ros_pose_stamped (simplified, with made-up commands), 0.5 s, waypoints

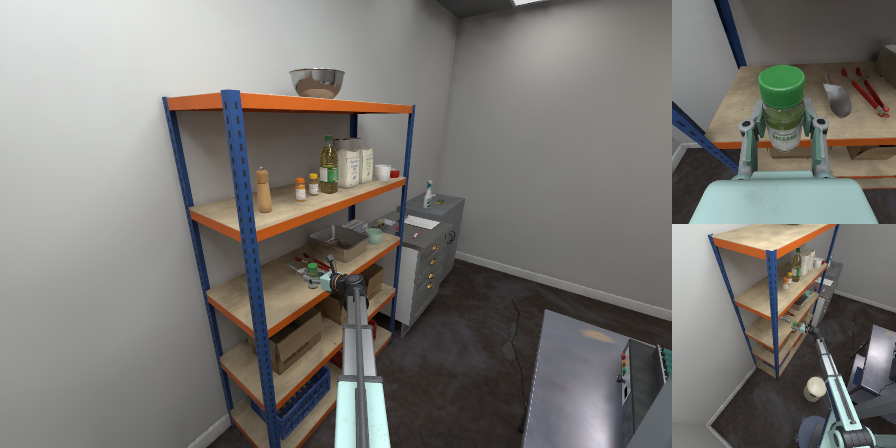R 712 -587 1120, 98 0 -19, 0 -100 0, 42. Base. Camera 14 98 1727, 59 -72 -36, -77 -64 0
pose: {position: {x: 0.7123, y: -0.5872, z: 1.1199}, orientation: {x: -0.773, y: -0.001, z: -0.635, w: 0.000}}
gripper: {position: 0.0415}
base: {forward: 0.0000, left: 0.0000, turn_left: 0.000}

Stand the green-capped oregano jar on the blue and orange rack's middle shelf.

pose: {position: {x: 0.7921, y: -0.5698, z: 1.0285}, orientation: {x: -0.774, y: -0.001, z: -0.633, w: 0.000}}
gripper: {position: 0.0370}
